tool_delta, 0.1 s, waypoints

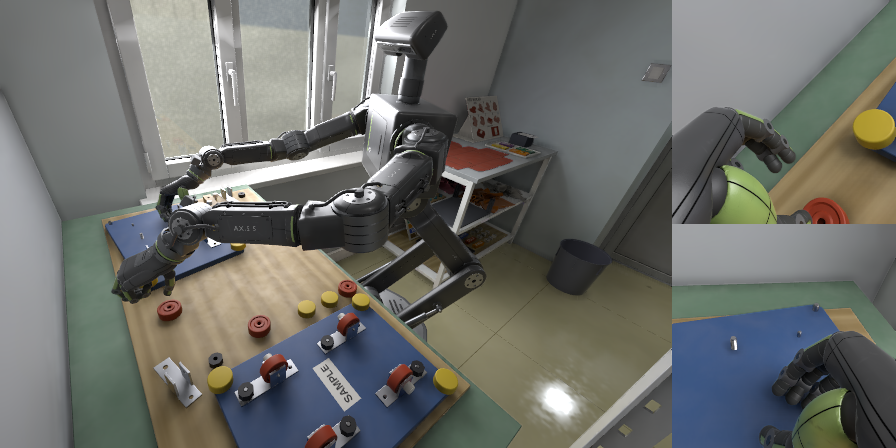R -465 516 816, 4 87 -49, -99 -2 -13, 27, tips 15 26 125, 21 67 125, 4 68 125, -13 68 121, -28 70 109. L -350 484 468, -9 99 13, 95 5 29, 42, tips 15 -18 124, 23 -76 125, 6 -75 125, -9 -40 66, -21 -39 59. Base. Camera 565, 4 52 85, 100 -8 0

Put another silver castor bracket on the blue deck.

R491497514503500501499t500500500i500500500m500500500r497522504l500500500 L459515494503506485501t500500500i500500500m500500500r499500500l500500501 B499501500
